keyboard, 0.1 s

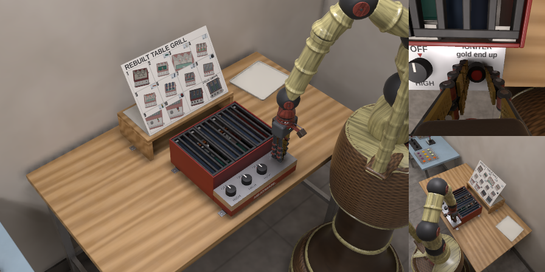R 288 1396 1319, 1 100 0, 71 -1 70, 28. Base. Camera 1503, 0 70 71, 100 0 0

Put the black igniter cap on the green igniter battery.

> e12 x8
